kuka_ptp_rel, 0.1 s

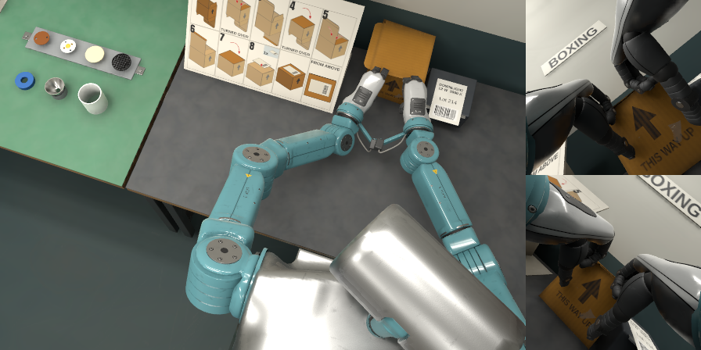R joints 39 -1 -44 57 -56 -24 81, 662 3 921, 68 15 -71, 70 16 70, 33, tips 15 -17 121, 19 30 88, 5 32 86. L joints 56 11 -90 47 107 50 -37, 679 70 931, 87 -18 -47, -46 10 -88, 18, tips 11 9 124, 20 -28 87, 11 -20 76. Torso joints 370. Base. Camera -48 136 2102, 30 10 -95, 32 -95 0

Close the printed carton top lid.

R: GRIP(36.0)
L: GRIP(17.2)
